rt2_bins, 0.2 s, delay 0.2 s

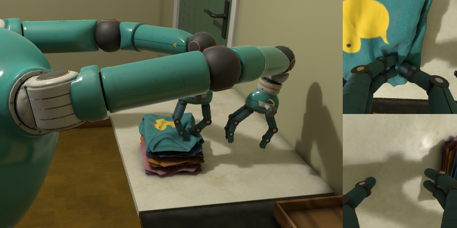R 619 -246 844, -24 10 -97, -87 42 26, 83, tips 0 -51 145, 12 49 147, -12 49 147. L 477 -172 865, -9 -3 -99, 88 -46 -7, 0, tips 0 8 143, 12 -10 145, -12 -9 145. Base. Camera -229 -1021 1418, 55 73 -41, 81 -58 6

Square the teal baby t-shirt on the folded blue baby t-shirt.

0 127 129 129 128 128 128 87 128 128 128 128 128 128 128 128 128 127 129 131 124 121 127 255 128 128 128 128 128 128 128 128 128 128 128 128
